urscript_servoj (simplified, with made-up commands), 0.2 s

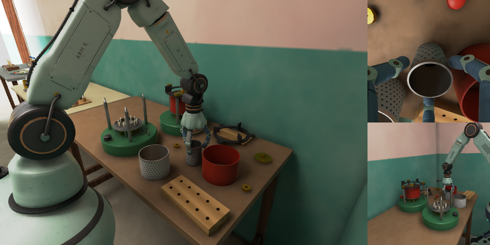R joints 25 23 115 7 33 82, 377 -184 78, 0 0 -100, -38 -93 0, 66, tips 0 -40 147, 36 21 146, -36 21 147. Torso joints 239. Base. Camera -246 -485 506, 79 44 -43, 48 -88 -2
servoj([0.4313, 0.4095, 2.0100, 0.1258, 0.5775, 1.4277])
rq_move(137)
set_thumb([0.000, -0.040, 0.147])
set_index([0.036, 0.021, 0.146])
set_middle([-0.036, 0.021, 0.147])
set_torso([0.239])
set_base([0.000, 0.000, 0.0000])

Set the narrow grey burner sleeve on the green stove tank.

servoj([0.4306, 0.4218, 2.0125, 0.1296, 0.5601, 1.4244])
rq_move(151)
set_thumb([0.000, -0.035, 0.147])
set_index([0.032, 0.019, 0.146])
set_middle([-0.032, 0.018, 0.147])
